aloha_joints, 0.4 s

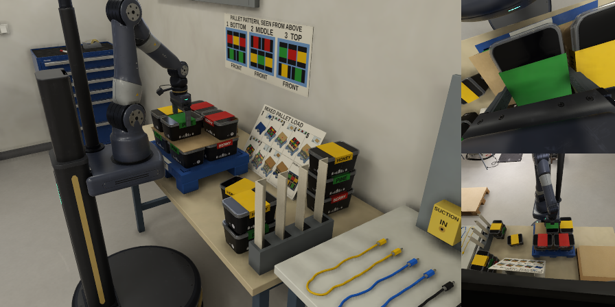R joints -23 13 118 0 49 19, 322 113 254, 0 0 -100, -9 100 0, 109. Torso joints 525. Base. Camera -231 -1360 841, 43 79 -44, 88 -48 -2
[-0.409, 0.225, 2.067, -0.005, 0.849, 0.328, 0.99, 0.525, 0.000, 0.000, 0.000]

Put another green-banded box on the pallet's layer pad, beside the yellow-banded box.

[-0.392, 0.208, 2.071, 0.024, 0.853, 0.296, 1.00, 0.524, 0.000, 0.000, 0.000]
